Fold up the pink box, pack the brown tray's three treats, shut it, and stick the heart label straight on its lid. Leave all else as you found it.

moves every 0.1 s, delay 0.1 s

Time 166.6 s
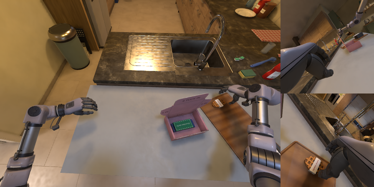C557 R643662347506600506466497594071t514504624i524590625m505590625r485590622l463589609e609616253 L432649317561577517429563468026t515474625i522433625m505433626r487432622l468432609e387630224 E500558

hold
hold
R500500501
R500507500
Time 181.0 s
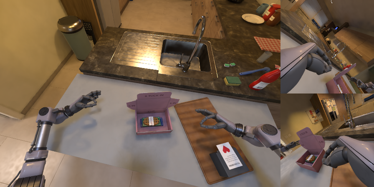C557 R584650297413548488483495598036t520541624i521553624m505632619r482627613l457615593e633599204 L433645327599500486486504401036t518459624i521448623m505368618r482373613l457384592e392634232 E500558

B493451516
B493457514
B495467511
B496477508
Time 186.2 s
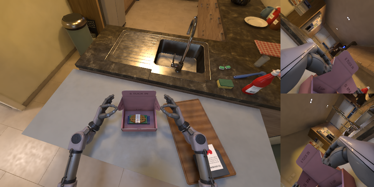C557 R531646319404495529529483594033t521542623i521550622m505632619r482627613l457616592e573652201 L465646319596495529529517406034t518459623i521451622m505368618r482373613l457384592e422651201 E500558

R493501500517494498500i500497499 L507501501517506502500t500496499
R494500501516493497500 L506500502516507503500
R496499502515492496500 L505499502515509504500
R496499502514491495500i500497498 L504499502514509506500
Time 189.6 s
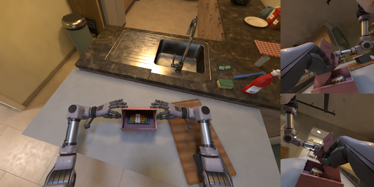C557 R525656310415551491448416517037t520539624i521550623m505632618r482627613l457616592e579646234 L471656311585551490448584484036t517460624i521450622m505368619r482373613l457384592e419644236 E500558

R499512494509498485500m500497502 L501512493510502515500m500502501
R499512493509498484500m500498503 L501513493509501517500m500502500
R499512494508499484500m500497503 L501513494508501516500m500499498
R503513493504499485500m500498503 L497513493504501514500m500498497
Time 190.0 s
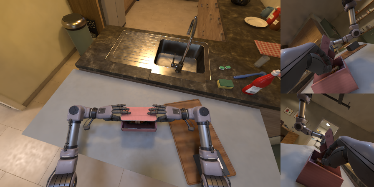C557 R526662308429570498430429504036t520539624i521550623m505631619r482627613l457616592e577647232 L470662308571570497430571497036t517460624i521450622m505369619r482373613l457384592e421646233 E500558

R508513491499499488500m500499501 L491513491499501512500i500505498m500500498
R513514489494499491500i500496498 L487513490494501509500m500501500
R515515489492499493500m500496501 L486514490492500507500i500504498m500503503
R512517490493500494500i500497498m500496501 L488517491493500506500i500503499m500505506
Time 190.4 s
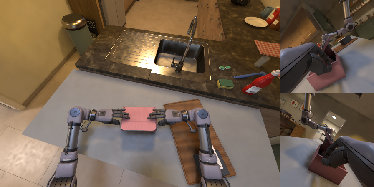C557 R530669304441581494419441505038t520540624i521551623m505634618r482627613l457616592e576648229 L466669304559581493419559496037t517460624i521450622m505367616r482373613l457384592e421647230 E500558

R509519491494500495500 L491519492495501504500
R505513495m500495502 L495513495m500507506
R501504499m500495502 L498504498499500501500m500507504
Rm500496502 Lm500503501
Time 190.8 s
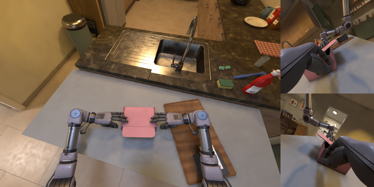C557 R534675301445583489416446508036t520540624i521551622m505630619r482627613l457616592e577648227 L462675301555583488417555493036t517460624i521449623m505369621r482373613l457384592e420647229 E500558

Rm500499502 Lm500496496
Rm500501501 Lm500495495
Rm500503500 Lm500495495
Rm500504499 Lm500500499
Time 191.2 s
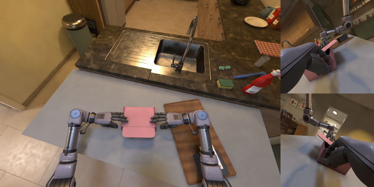C557 R534675301445583489416446508036t520540624i521551622m505631620r482627613l457616592e577648227 L462675301555583488416554493037t517460624i521449623m505366617r482373613l457384592e420647229 E500558

Rm500503498 Lm500503502
Rm500501498
Rm500501498
Rm500497501 Lm500502502
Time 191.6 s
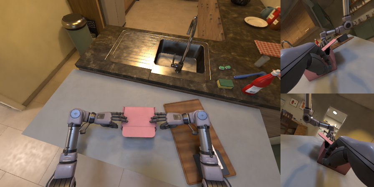C557 R534675301445583489416446508038t520540624i521551622m505634617r482627613l457616592e577648227 L462675301555583488416554493037t517460624i521449623m505367617r482373613l457384592e420647229 E500558

Rm500497501 Lm500503503
R501496502 L499496501
R504488504m500498502 L496488504m500504503
R508481506m500499501 L492481506m500502501
R512479506 L488479508m500501499
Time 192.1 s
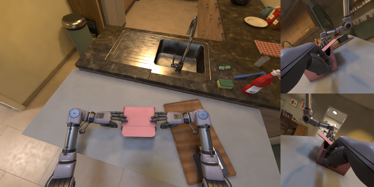C557 R534673301445583489416446508037t520540624i521551622m505632618r482627613l457616592e578648228 L462673302555583488416554493036t517460624i521449623m505369620r482373613l457384592e419646229 E500558

R517479506 L483479507m500499498
R523480506m500501500 L478480507m500498498
R526481506 L475480507m500498499
R526481506 L474481507
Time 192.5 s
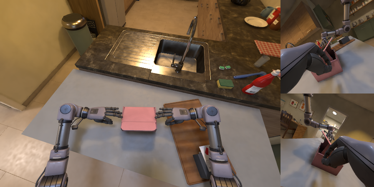C557 R541663304446583489416446508036t520540624i521551622m505631619r482627613l457616592e586644231 L454663305555583488416554493035t517460624i521449623m505370619r482373613l457384592e411642232 E500558

R520485504 L480486505
R510493502 L490493502
hold
hold
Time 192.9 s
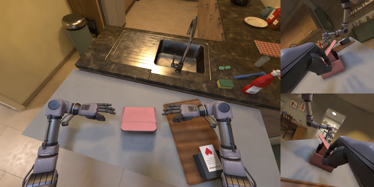C557 R550657306446583489416446508037t520540624i521551622m505632619r482627613l457616592e595640233 L446657307555583488416554493036t517460624i521449623m505368618r482373613l457384592e404638235 E500558

hold
hold
L500501500
hold
L500501500
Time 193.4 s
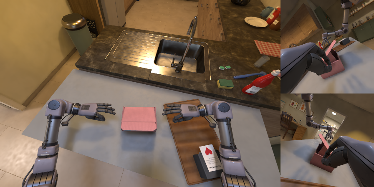C557 R550657306445583489416446508037t520540624i521551622m505632619r482627613l457616592e594640233 L446657307555583488416554493036t517460624i521449623m505368618r482373613l457384592e404638235 E500558

hold
hold
hold
R494490501499503502500t495480500i502521503m500445507r505452509l508461517 L505488514507502501500
R487481502498507503500t495476500m500451507 L510476527514505502500
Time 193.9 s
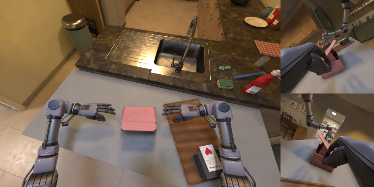C557 R549657306445583489416446509036t520540624i521552622m505629620r482625614l457615594e594640233 L446657308554583489416554494036t517460624i521449623m505368618r482373613l457384592e404638235 E500558

R485477504497508504500t496476500i502524502m500469502r502475504l506474510 L514472533516505503500
R485476503497508504500t498484499i502517500m500496498r500496499l500499501 L516474534515505503500
R485477502497508504500t499488500i501515500m500503499r500504499l498508500 L524482533511504504500
R485477503497509505500t500489500i501512500m500507499r499506499l499506500 L533493531506502505500
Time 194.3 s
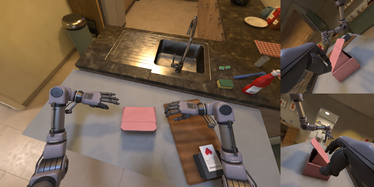C557 R542646307440579492421442521056t515512624i524581625m505585626r486585622l464583609e595640231 L453646323550586504414550512036t517460624i521449623m505369618r482373613l457384592e412635248 E500558

R485477503497509505500t500489500i501511500m500510500r499509500l498508498 L540504527500500505500
R485477502497508504500t500489500i501510500m500511500r499510500l498508497 L543511524495499505500
R484477503497508504500t500489500i501510500m500510500r499509500l498508497 L543515522493499505500
R484477503497508505500t500489499i501509500m500510500r499511500l498509496 L544515522494499505500
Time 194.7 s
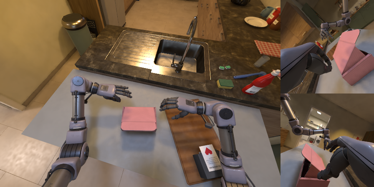C557 R536636309434575497428439534084t515497624i525597625m505597626r485596622l462594607e594641229 L470648334544590501411544512036t517460624i521449623m505369618r482373613l457384592e431632261 E500558

R484478502497508504500i501507499m500508500r499508500l499507497 L543515521494498505500
R482481501498508504500t500496499 L542516520494498505500
R477485500498507503500 L540521515495499504500
R474490499498505503500 L539527509496499503500
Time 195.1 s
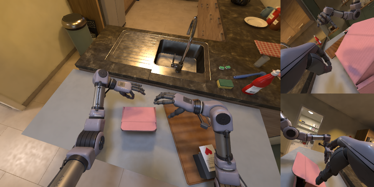C557 R528627310430571502437436544096t515488623i526606624m505606626r484606622l460602603e588644228 L489656343538592493408538506036t517460624i521449623m505369618r482373613l457384592e449623271 E500558

R473496497499503502500 L534534500
R472501496 L531538494500499501500
R472504494 L525539489
R472506495 L521533488
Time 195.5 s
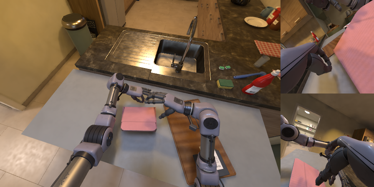C557 R515626309428570504440436548096t515488623i526606624m505606626r484606622l460602603e570650228 L503670342536593490407536504036t517460624i521449623m505369618r482373613l457384592e459617274 E500558

R473507495 L512523487
R475506495500500500500 L504513487
R484504496 L500506491
hold
